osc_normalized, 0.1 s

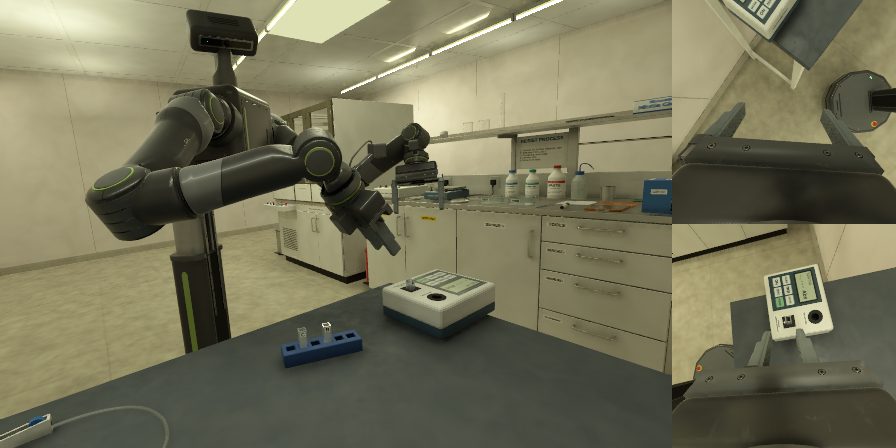R 511 -403 157, 45 44 -78, 64 -76 -6, 34. L 598 -60 177, -1 -40 -92, -97 21 -8, 110. Camera 524 -994 299, -16 97 -17, 99 15 -6

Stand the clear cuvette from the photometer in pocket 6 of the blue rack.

[0.061, 0.048, -0.050, -0.062, 0.039, 0.034, 0.38, 0.000, 0.000, 0.000, 0.000, 0.000, 0.000, -1.00]
